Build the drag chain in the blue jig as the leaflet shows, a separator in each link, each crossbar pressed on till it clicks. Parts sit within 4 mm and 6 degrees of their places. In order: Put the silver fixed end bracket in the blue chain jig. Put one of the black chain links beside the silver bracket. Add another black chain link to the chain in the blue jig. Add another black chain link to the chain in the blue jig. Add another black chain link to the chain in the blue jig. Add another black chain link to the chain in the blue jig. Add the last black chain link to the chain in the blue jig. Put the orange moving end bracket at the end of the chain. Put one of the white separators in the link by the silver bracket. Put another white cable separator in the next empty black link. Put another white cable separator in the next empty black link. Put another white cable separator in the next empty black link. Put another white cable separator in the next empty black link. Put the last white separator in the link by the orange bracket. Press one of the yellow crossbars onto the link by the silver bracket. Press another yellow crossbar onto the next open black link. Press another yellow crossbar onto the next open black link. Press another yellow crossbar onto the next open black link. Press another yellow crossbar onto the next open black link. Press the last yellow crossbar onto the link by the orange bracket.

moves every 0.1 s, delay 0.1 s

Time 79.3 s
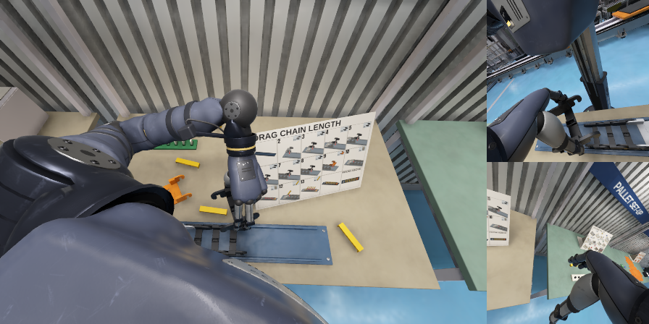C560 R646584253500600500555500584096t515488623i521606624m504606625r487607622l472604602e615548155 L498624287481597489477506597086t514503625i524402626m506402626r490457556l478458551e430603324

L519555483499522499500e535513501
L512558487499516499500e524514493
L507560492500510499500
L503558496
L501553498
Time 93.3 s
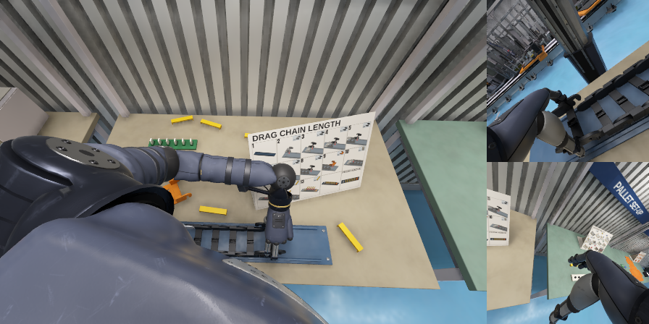C560 R646584253500600500555500584096t515488623i521606624m504606625r487607622l472604602e616548155 L520670281499600493504507600088t514506625i523403625m506403626r490457555l478458550e449615316

Lt501478503m500512500
L500501500500499500500
L500502500500498500500
L500504500
L499505500
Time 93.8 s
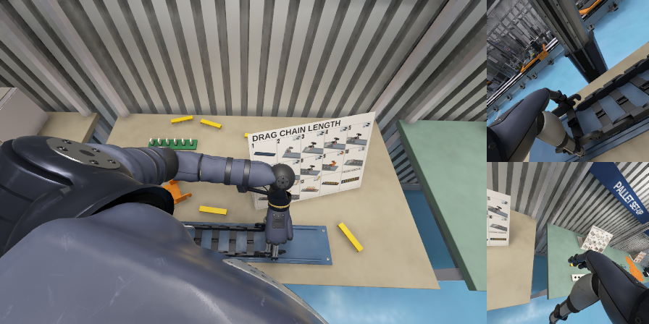C560 R646585253500600500555500584096t515488623i521606624m504606625r487607622l472604602e616548155 L520671281499600493502507600087t514506625i523403625m506403626r490457555l478458550e448615315

L499505499
L500503498
L501503497
L500505498502500500500
L499508498504500500500
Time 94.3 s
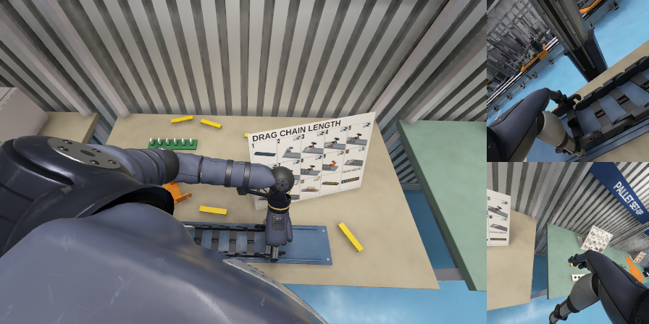C560 R646585253500600500555500584096t515488623i521606624m504606625r487607622l472604602e616548155 L520674280499600493502507600087t514506625i523403625m506403626r490457555l478458550e448616314

L499510498505500500500
L500511499504500500500
L501512500
L501511500
L501509500
